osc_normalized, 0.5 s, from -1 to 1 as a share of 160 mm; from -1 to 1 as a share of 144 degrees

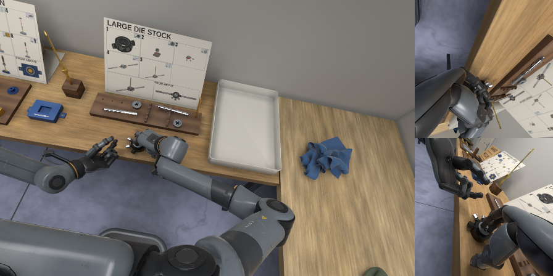R 477 -29 36, 10 10 -99, 50 86 14, 60, tips 17 8 124, 27 85 124, 6 85 124, -13 40 67. L 454 82 87, 84 -49 25, -13 26 96, 13, tips 17 -25 123, 25 -65 124, 6 -44 74, -13 -40 66. Base. Camera 112 -178 882, 48 -8 -87, 15 -97 18

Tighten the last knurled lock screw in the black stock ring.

[0.000, 0.000, 0.000, 0.000, 0.000, 0.000, -0.30, 0.000, 0.000, 0.000, 0.000, 0.000, 0.000, 0.000, 0.008, 0.001, 0.000, 0.000, 0.000, 0.038, -0.038, -0.067, 0.172, -0.020, -0.172, 0.72, 0.000, 0.001, 0.003, 0.003, -0.016, 0.003, 0.000, 0.000, 0.005, 0.000, 0.000, 0.007, 0.000, 0.000, 0.000]
